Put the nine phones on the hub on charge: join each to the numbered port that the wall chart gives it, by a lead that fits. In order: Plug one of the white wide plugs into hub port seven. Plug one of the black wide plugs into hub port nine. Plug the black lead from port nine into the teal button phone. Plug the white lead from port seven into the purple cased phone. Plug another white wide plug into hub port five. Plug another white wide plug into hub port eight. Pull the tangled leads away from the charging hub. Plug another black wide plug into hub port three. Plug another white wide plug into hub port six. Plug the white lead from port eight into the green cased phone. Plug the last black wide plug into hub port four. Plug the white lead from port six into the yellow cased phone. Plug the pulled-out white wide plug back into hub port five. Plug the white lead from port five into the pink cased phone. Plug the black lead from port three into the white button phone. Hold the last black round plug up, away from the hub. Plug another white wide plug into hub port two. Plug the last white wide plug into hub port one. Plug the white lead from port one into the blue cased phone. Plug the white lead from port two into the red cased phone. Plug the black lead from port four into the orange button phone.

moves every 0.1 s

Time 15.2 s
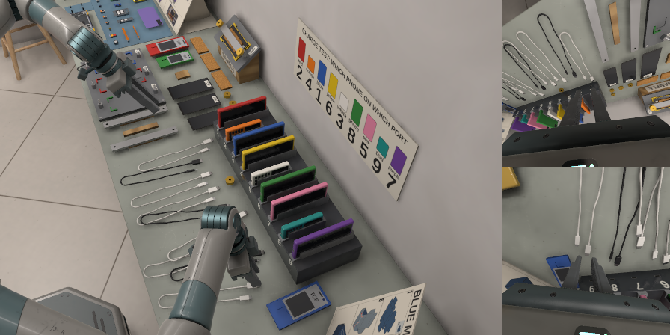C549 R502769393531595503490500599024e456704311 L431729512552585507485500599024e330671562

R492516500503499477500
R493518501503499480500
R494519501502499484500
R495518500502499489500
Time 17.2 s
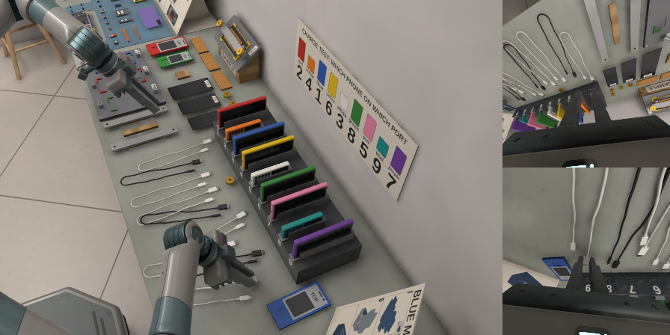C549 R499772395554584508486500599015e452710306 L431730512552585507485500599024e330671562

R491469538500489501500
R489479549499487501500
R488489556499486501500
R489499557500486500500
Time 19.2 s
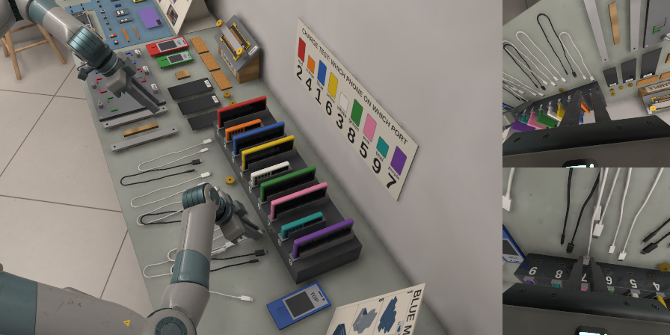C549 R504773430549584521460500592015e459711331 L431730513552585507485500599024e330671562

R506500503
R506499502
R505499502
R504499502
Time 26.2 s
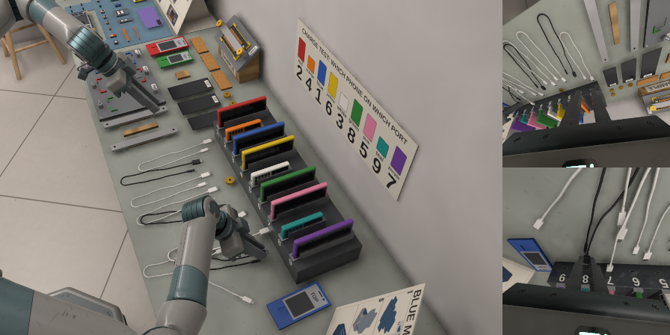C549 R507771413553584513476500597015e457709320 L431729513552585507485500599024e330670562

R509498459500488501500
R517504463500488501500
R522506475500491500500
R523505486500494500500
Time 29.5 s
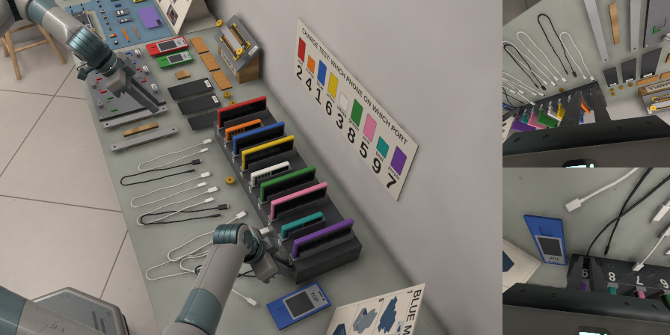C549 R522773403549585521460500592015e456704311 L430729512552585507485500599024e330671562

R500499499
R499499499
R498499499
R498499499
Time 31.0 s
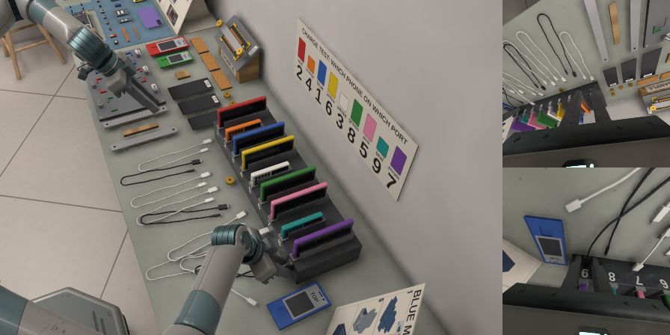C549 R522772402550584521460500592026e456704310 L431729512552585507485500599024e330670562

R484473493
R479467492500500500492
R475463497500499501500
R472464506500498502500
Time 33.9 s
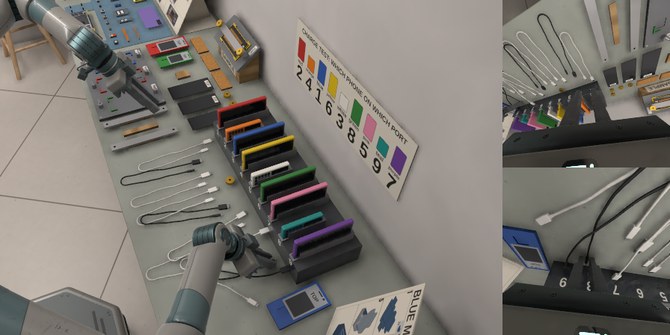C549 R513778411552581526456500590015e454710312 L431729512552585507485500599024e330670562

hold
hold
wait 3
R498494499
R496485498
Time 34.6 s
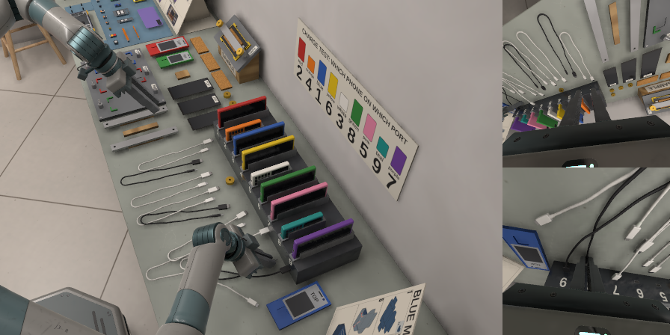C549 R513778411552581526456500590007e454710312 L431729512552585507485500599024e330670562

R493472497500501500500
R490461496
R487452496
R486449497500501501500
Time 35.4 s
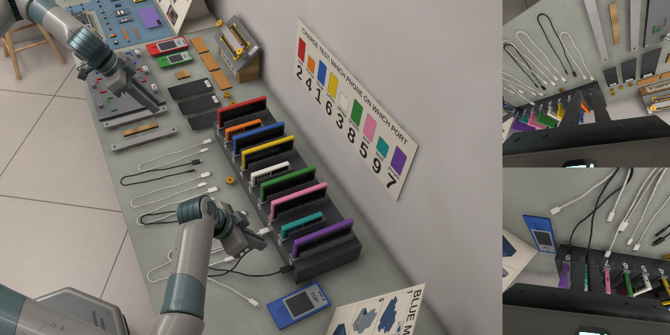C549 R507755411552582523459500591007e458700312 L431729512552585507485500599024e330670562

R515499513
R514500509500501500500
R509500504
R504499501
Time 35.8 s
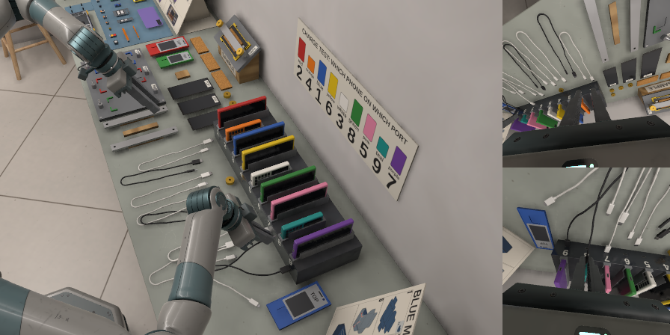C549 R511756415552583522460500592007e459700317 L431730513552585507485500599024e330670562

hold
hold
hold
hold
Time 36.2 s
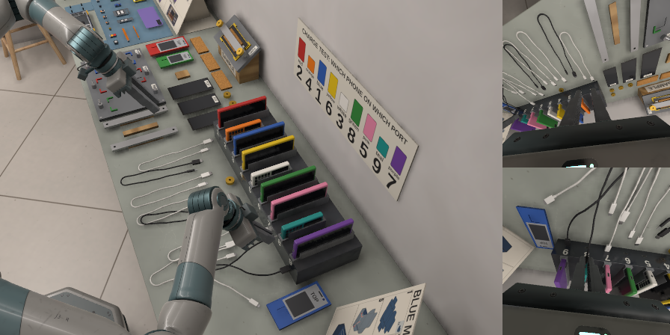C549 R512755415552583522460500592007e459700317 L431729512552585507485500599024e330670562

hold
hold
hold
R501499501
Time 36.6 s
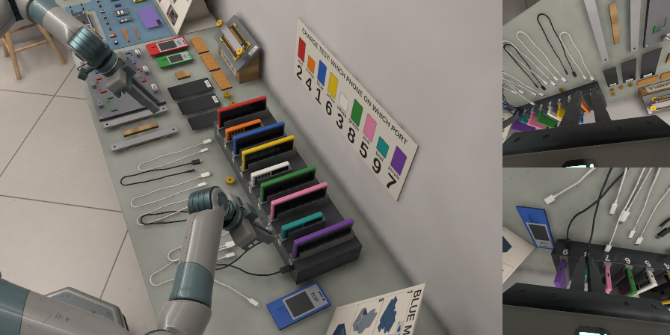C549 R512756415552583522460500592007e459700317 L431729512552585507485500599024e330670562

R503499502
R505499502
R505499502
R505499502
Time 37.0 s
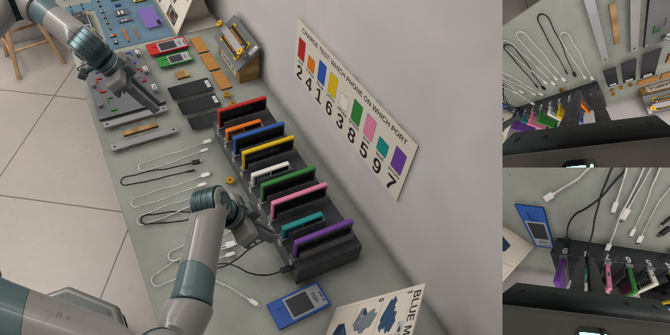C549 R513756416552583522460500592007e460700318 L431729512552585507485500599024e330670562

R504499502
R504499501
R505499501
R505498501
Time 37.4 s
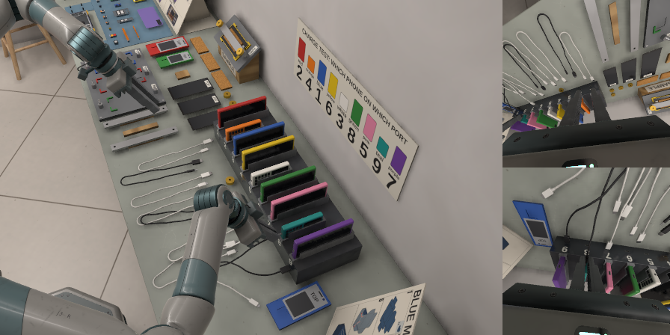C549 R515756417552583522460500592007e460700319 L431729512552585507485500599024e330670562

R505498502
hold
hold
hold
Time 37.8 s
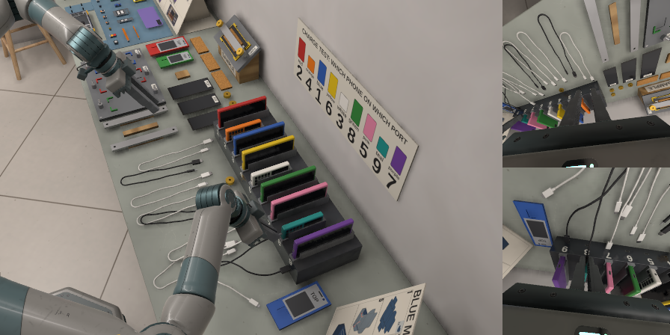C549 R515756417550584522460500592007e460699320 L430729512552585507485500599024e330670562

hold
R499498499
R494498496
R492498496501500497500
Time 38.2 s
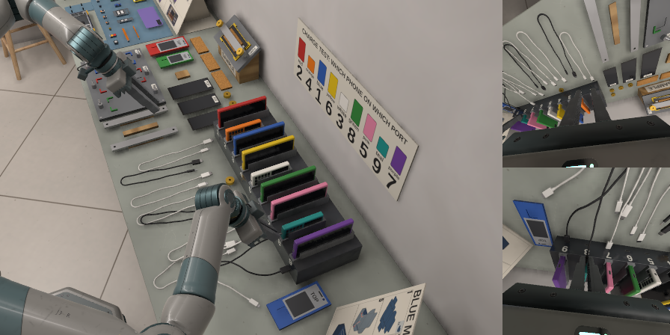C549 R515755417551583522460500592007e460699319 L431730512552585507485500599024e330670562

R491499496501500498500
R493498497
hold
hold
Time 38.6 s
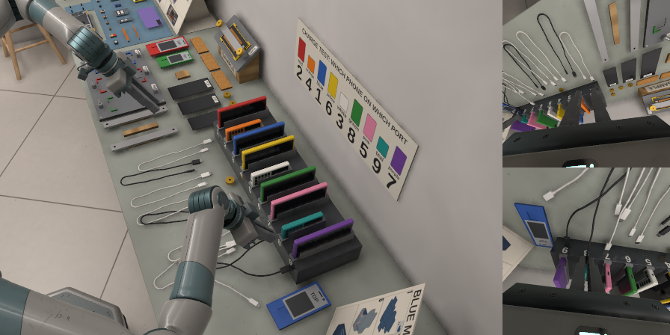C549 R513755416553582523460500592007e460700317 L431729512552585507485500599024e330670562

hold
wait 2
R500500499
R501500499
R502500500
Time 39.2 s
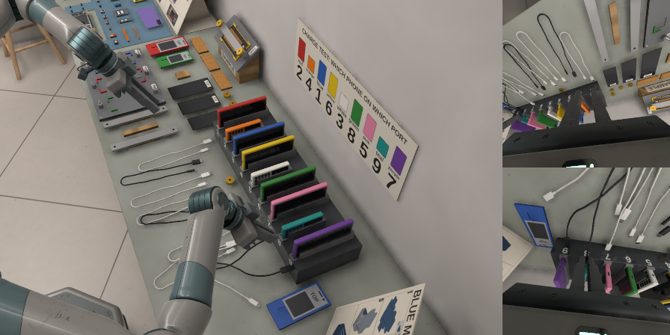C549 R513756416553582523460500592007e459700317 L431729512552585507485500599024e330670562

R503499501
R504499502
R505499502
R505499502
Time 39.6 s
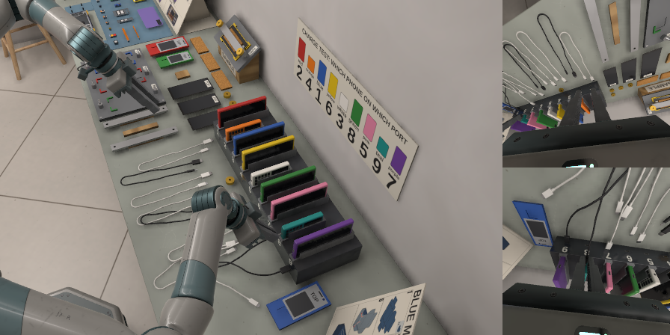C549 R514756417553582523460500592007e460700318 L431729512552585507485500599024e330670562

R504498501
R504498501
R505498501501500499500
hold
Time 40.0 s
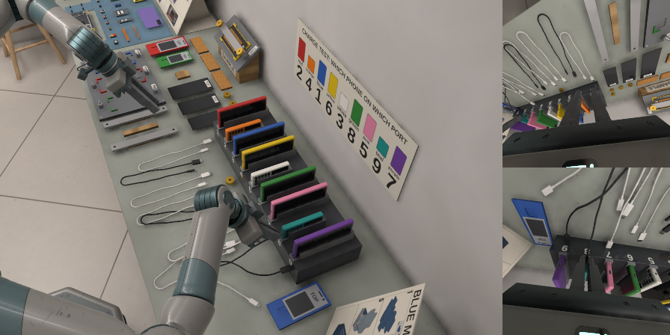C549 R515756417552582523460500592007e460700319 L431729512552585507485500599024e330670562

hold
hold
R506498502
R507498503
R509497503
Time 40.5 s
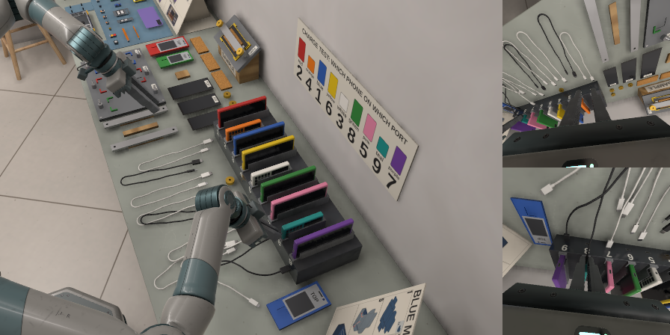C549 R516756417552582523460500592007e460700319 L431729512552585507485500599024e330670562

R509497503
R509497503
hold
hold
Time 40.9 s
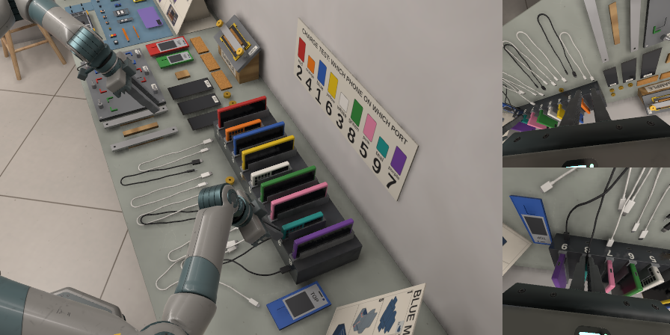C549 R517756418552583523460500592007e460699320 L431729512552585507485500599024e330671562

R502498500
R499499499
R497499498
R495499497
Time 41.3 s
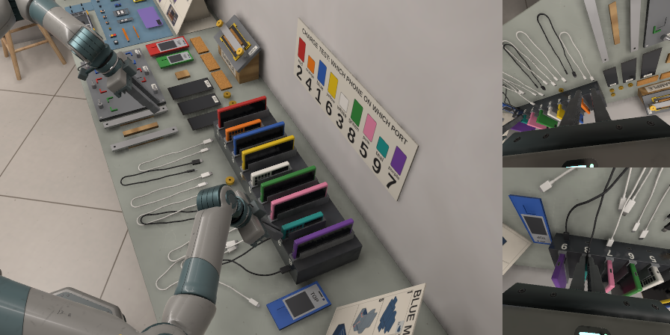C549 R517756418553582523460500592007e460700320 L431730513552585507485500599024e330671562

hold
hold
hold
hold
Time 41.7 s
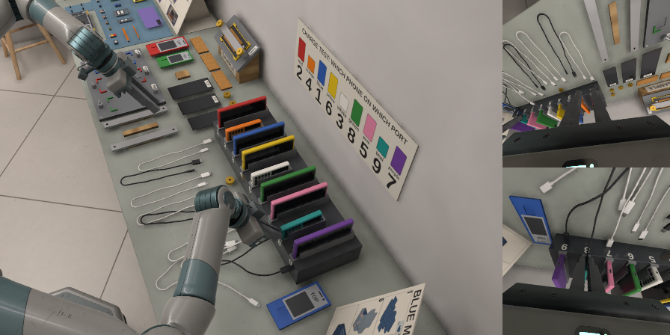C549 R516756418553581524460500592007e460700319 L431729513552585507485500599024e330670562

hold
hold
R499499499
R501499499499500501511
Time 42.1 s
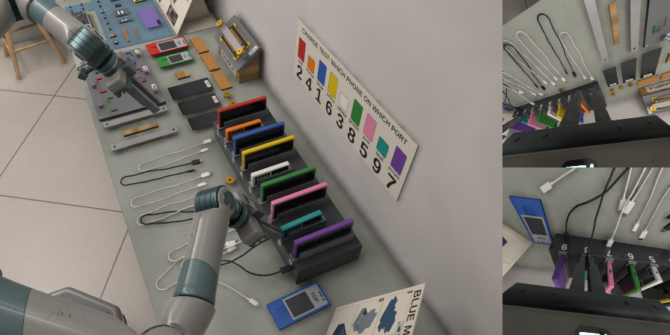C549 R516756418553581524460500592007e460700319 L431729512552585507485500599024e330670562

hold
hold
R500499500500500500500
R499497499
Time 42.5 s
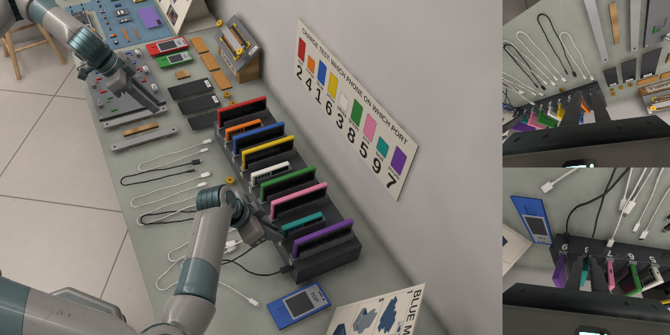C549 R517756418553582523460500592018e460700319 L431729512552585507485500599024e330670562

R494491497
R488482494
R482472492
R478465489500501500503
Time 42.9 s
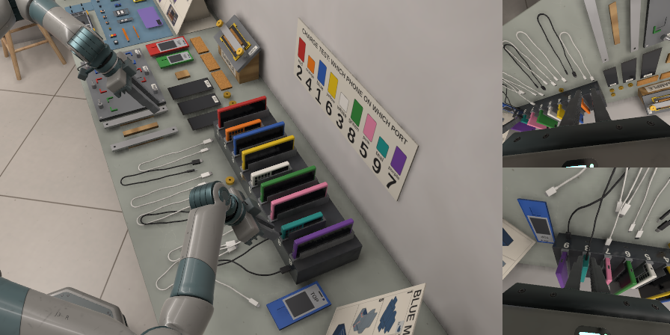C549 R513750416553582523460500592018e460698317 L431729512552585507485500599024e330670562

R477467484499506502500
R480472479499512504500
R485481476498518506500e503493505
R489489474498521507500e503497508
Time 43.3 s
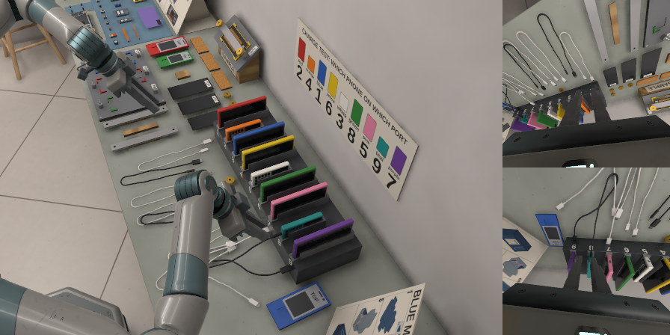C549 R507741410552584515473500596021e461693315 L431729512552585507485500599024e330670562

R492494474498523508500
R494497474498524508500
R494498473499525509500
R494498471500527509500
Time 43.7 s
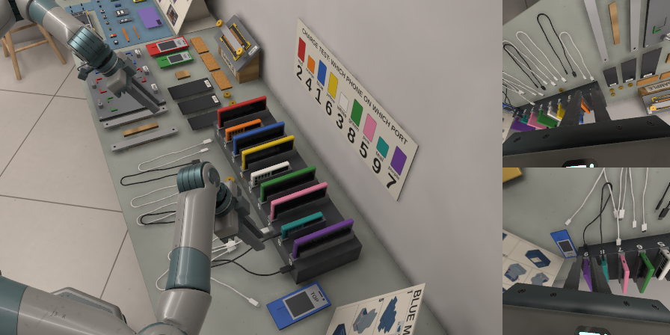C549 R505740401546589500500499600021e461693317 L431730512552585507485500599024e330671562

R494500470501528510500
R495503471501527509500e501496501
R495507472501526509500e501492498
R495511474502525508500e500489493
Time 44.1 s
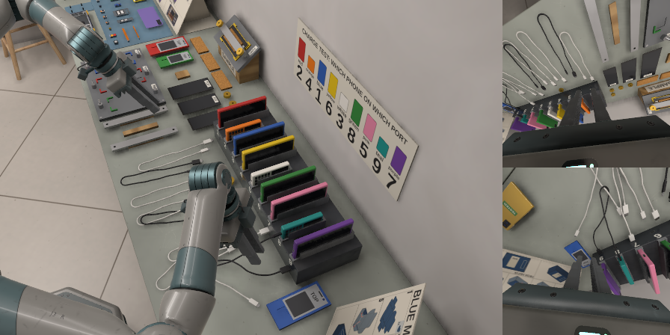C549 R503742392535593489531500595021e462691317 L431729512552585507485500599024e330671562

R495520474503524508500e499492491
R495529475503523507500e497501490
R496537479503519506500
R497542484502515504500
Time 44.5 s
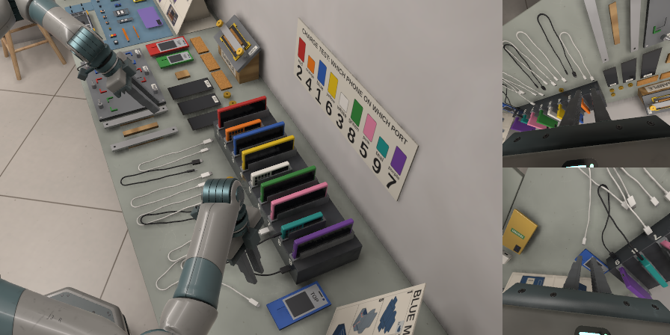C549 R502752384524596485554500584021e461691314 L431729512552585507485500599024e330671562

R498541489502510503500
R498537493
R498529496501503501500
R498522498
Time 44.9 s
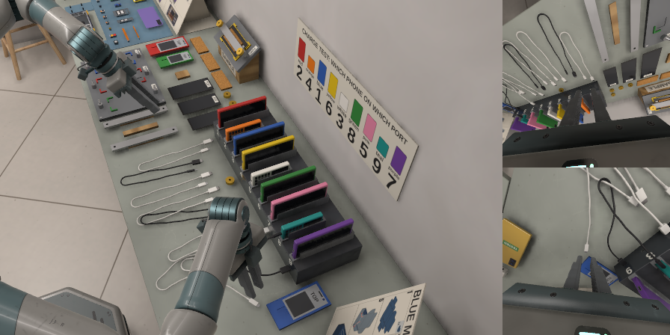C549 R502764382520597485560500580021e459697312 L431729512552585507485500599024e330671562

R499513499
hold
hold
hold
hold
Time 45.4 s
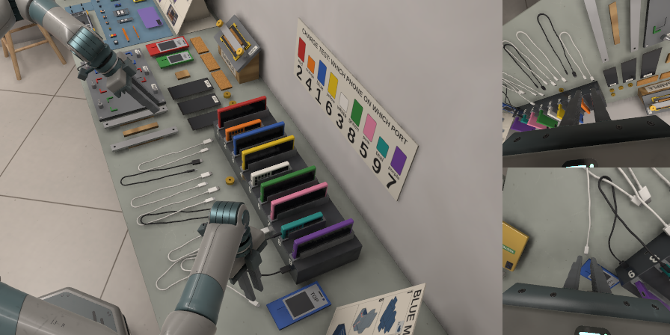C549 R502766382520597485560500580021e459698312 L431729512552585507485500599024e330671562

R499503499495499494500
R498506499491499488500
R497509500488499483500
R498509500487499481500
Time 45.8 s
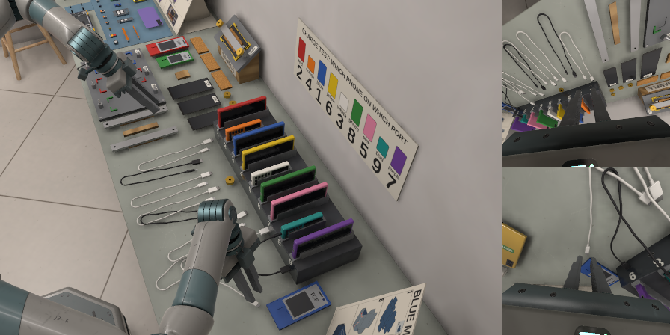C549 R501768382533591476559500581021e459700315 L431729512552585507485500599024e330671562

R498512500487499480500e504508525
R498515500487499481500e505505527
R498517500489499483500e506501527
R498518500491499487500e506498526
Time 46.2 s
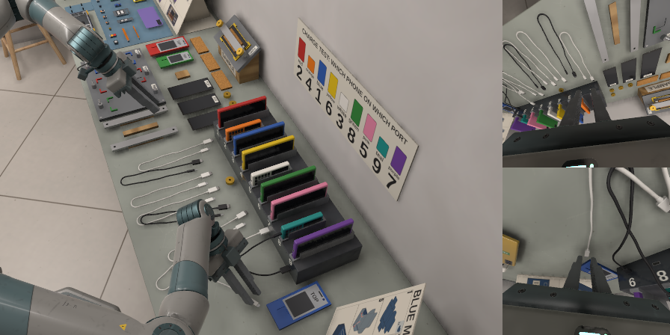C549 R501774382551578464558500581021e460702323 L431730512552585507485500599024e330670562

R499516499494499491500e505496520
R499513499e503497514
hold
R499503499
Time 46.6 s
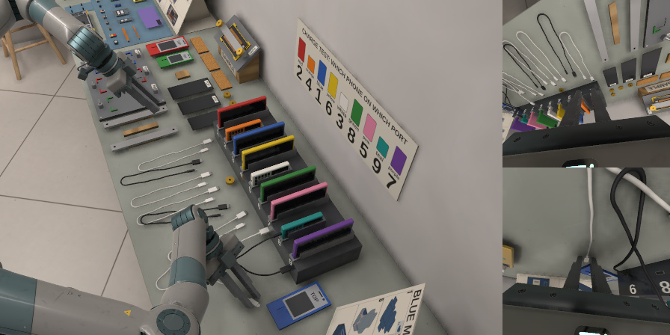C549 R501778382556573461558500582021e462701328 L431729512552585507485500599024e330670562

hold
hold
R499501499500500500479
hold
hold
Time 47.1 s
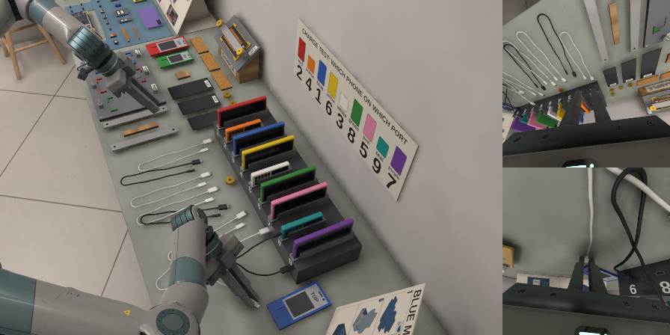C549 R501778382556573461558500582011e462700328 L431729512552585507485500599024e330670562

hold
hold
hold
R499493500501499500500e503490500
R499485500502497499500e505480497
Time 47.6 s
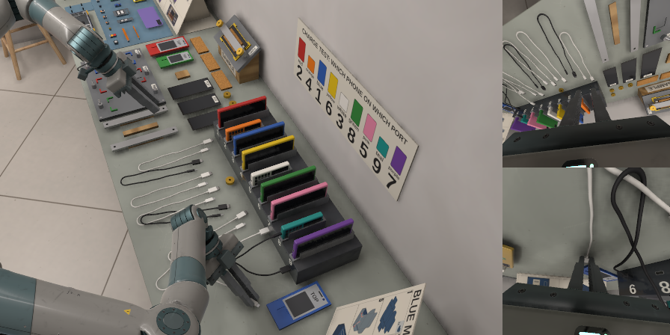C549 R501777382556573462557499582011e462700328 L431730512552585507485500599024e330670562

R500472500504495497500e505473488
R501463501507492496500
R501458502511489494500
R502459503514486493500
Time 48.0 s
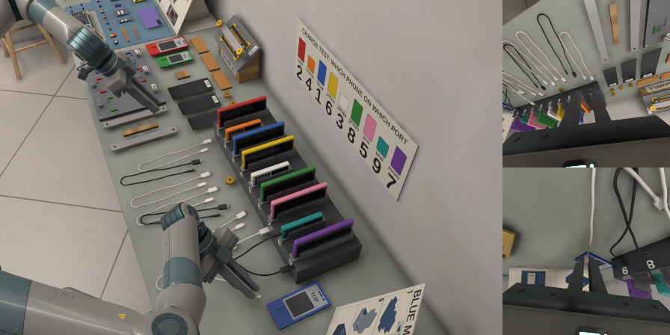C549 R501766383563573474548489587011e463691321 L431729513552585507485500599024e330670562

R502464504516485492500
R503469506517484492500
R504474507519483493500
R504478508521482493500
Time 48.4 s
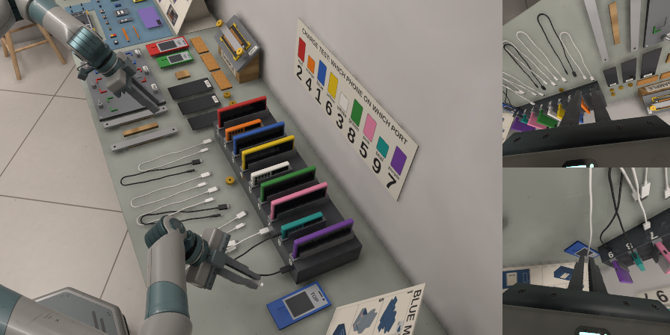C549 R503756385572570500530468590011e458686305 L431729512552585507485500599024e330671562

R505481509524480494500e468503437
R504484509525479495500e464506439
R503488508522482496500e463519446
R502492506518486497500e466527459
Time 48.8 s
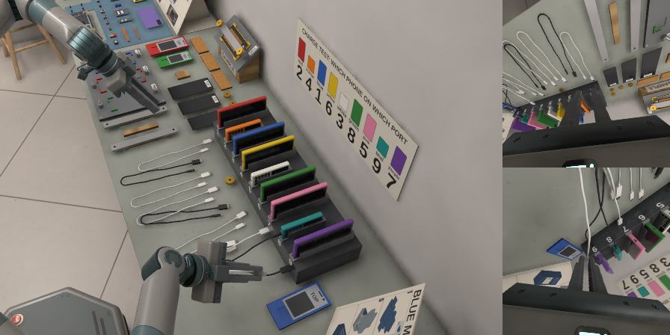C549 R504751388571562533510445583011e448688286 L431729512552585507485500599024e330670562

R502495504514489498500e470529469
R503496503512491499500e475524477
R502496503511491499500e478519481
R502496504513490499500e479516482
